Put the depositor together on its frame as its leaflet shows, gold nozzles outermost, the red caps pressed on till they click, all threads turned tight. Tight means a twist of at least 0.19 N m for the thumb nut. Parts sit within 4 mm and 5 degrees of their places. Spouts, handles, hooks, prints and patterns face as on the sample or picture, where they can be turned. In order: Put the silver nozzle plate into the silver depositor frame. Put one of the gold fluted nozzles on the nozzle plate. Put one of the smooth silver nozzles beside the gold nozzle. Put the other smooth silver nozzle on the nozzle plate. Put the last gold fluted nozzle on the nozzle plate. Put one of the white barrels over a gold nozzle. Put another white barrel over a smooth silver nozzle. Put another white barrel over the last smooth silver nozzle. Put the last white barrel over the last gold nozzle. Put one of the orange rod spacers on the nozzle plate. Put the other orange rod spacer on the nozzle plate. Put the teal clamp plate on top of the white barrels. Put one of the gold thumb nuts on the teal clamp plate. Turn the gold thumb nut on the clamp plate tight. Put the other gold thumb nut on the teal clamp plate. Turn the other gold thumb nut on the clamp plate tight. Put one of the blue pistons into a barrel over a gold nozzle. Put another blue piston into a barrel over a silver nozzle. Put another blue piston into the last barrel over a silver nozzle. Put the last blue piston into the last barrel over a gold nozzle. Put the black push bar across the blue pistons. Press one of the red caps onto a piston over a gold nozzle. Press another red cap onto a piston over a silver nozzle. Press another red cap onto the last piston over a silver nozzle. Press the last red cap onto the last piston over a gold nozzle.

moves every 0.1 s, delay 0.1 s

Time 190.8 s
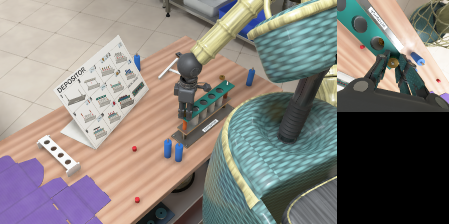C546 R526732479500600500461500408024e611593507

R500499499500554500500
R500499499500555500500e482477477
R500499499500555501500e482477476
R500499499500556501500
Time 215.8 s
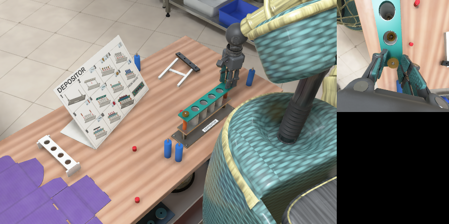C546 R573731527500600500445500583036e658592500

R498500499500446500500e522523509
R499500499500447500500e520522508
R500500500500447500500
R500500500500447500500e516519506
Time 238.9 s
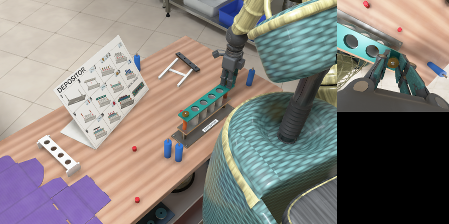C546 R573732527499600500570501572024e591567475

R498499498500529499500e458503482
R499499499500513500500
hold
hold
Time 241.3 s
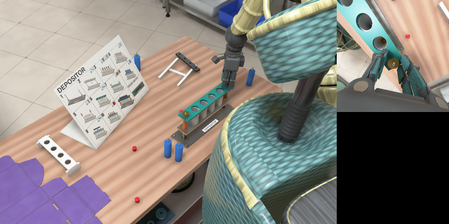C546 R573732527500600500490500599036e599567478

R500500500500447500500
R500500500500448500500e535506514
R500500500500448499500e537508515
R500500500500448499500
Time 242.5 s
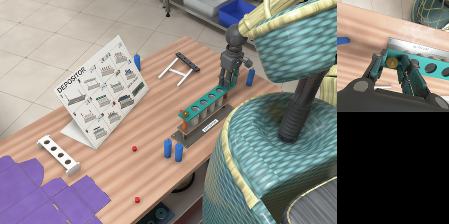C546 R573732527500600500440500420036e648585497

R500500499500447500500e530525512
R500500499500447499500
R500500500500447500500e524523509
R499500500500447500500e524524509
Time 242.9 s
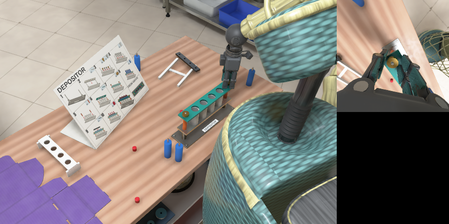C546 R573732527500600500516500401036e660595501

R500500500500451500500
R500500499500469500500
R499500499500489500500
hold
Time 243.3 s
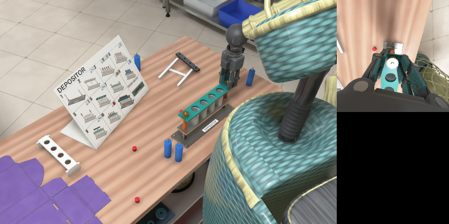C546 R573732527500600500559500419036e665600503

R499500500500500500464
hold
hold
hold
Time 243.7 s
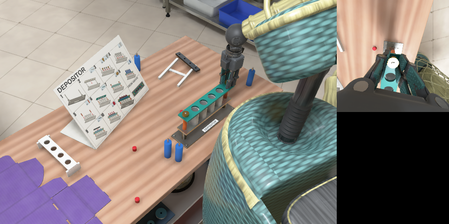C546 R573732527500600500559500420024e665600503

R500500499500505500500e500501500
R500500499500524500500e494494497
R500500499500543500500
R500500499500553500500e479479493
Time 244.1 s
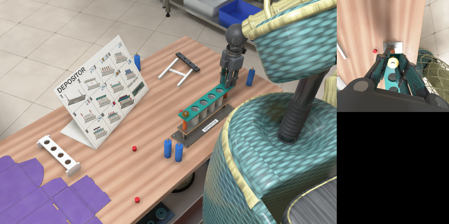C546 R573732527500600500529500404024e662597502

R500500499500555500500
R500500499500555500500e473476490
R500500499500555500500
R500500499500556500500e468476488
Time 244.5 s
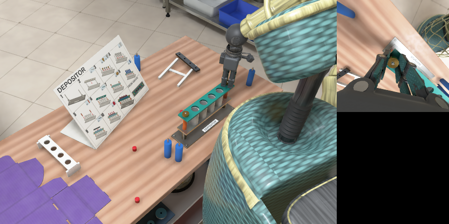C546 R573732527500600500450500414024e651587498

R500500498500556500500
R499500498500555500500e462477485
R499500498500555500500
R499500498500556500500
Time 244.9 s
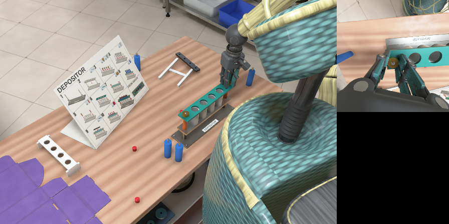C546 R573732527500600500402500479024e635577492

R499500498500555500500e458482484
R499500498500556500500
R499500498500555500500
R499500498500555500500e461490485
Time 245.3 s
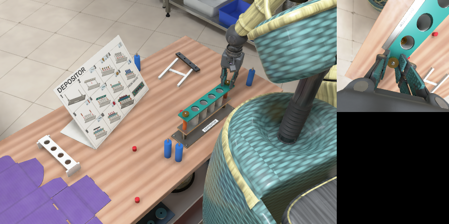C546 R573732527500600500419500558024e617570485

R499500498500555500500
R499500498500555500500
R498500498500555500500e464495486
R498500498500555500500
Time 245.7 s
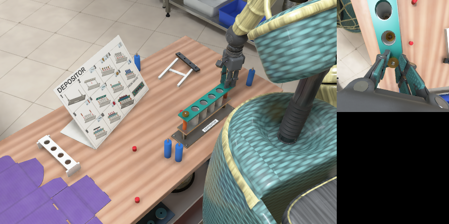C546 R573732527500600500487500599024e602567479

R498500498500552500500
R498500499500533500500
R499500499500513500500
hold
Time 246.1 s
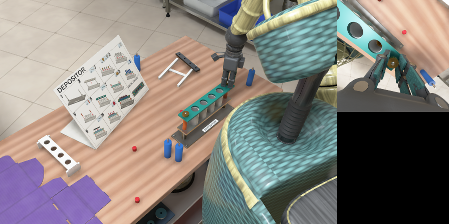C546 R573732527500600500535500594024e592567476

hold
R499500498500512500500
R499500498500524500500e488500495
R499500498500529500500
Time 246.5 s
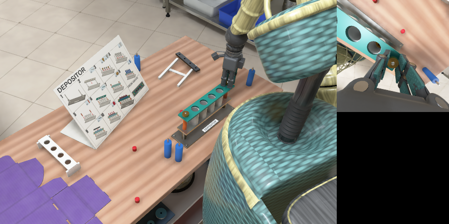C546 R573732527500600500550500586024e589567475

R499500498500527500500
R499500498500518500500
hold
hold
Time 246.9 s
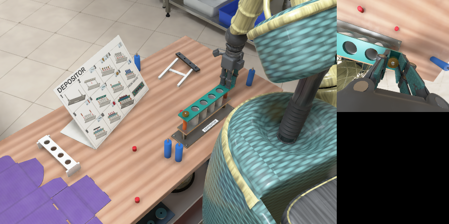C546 R573732527500600500569500572024e585567473

R499500498500503500518
hold
hold
hold
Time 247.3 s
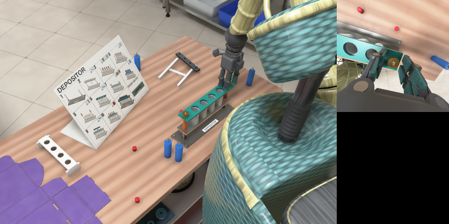C546 R573732526500600500571500571042e585567473

hold
hold
hold
R500491500
R499482499500499500505
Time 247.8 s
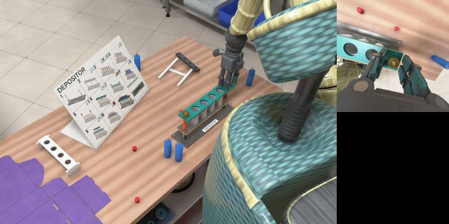C546 R573731527500600500571500570042e585566472

R497478495500494500500
R493480489500487500500
R488486483500478500500
R484491478500470500500e515490490
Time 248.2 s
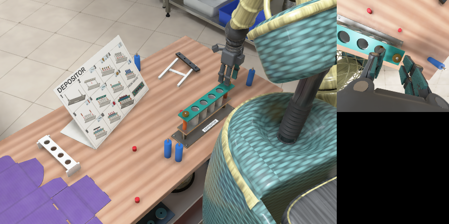C546 R570723522500600500556500583047e587561464

R482494475499465500500
R482496474499465500500
R482497474500465500500
R481498473500465500500
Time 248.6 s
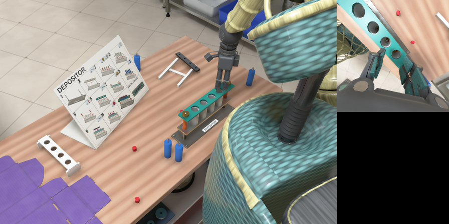C546 R562721511500600500506500600047e592558461

R481499473500465500500e511497499
R482500474499465500500e511498502
R483500475499465500500e509499502
R482500474499466500500
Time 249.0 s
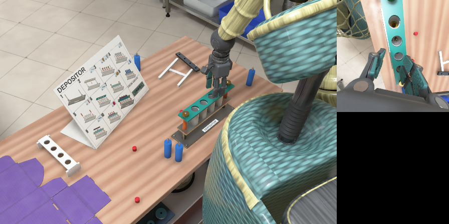C546 R554721500501600500455500589047e595557460

R481500473500465500500
R481500474500465501500
R482501474499465501500e506502507
R483501474499465500500e504503509
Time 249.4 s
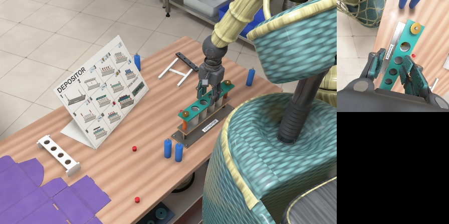C546 R546721488500600500415500553047e596557461

R482501474500465500500e502503508
R481500474500466500500
R482500473499466500500
R482501474499465500500
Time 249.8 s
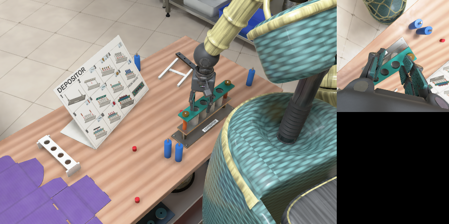C546 R538721477500600500400500503047e595558463

R482502474500465500500e498507512
R482502474500465500500e497508513
R481503474499465500500e494509514
R481505474499465500500e489511514
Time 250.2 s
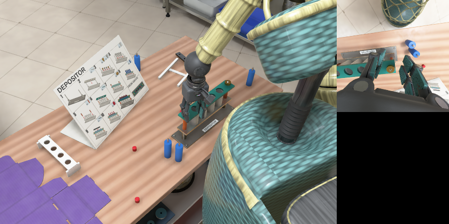C546 R530722466500600500413500452047e593561468

R482510474500465500500e484513514
R482515474500466500500
R484524477499470500500
R487531481499476500500
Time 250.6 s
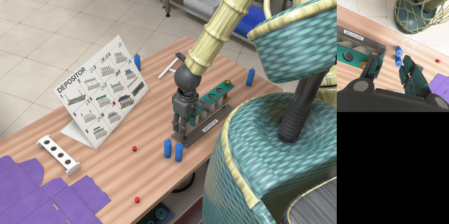C546 R522729455501600500447501415047e582568473

R492529489500485501500
R497520495500494501500
R500509498
R501502500500500500500e499503503
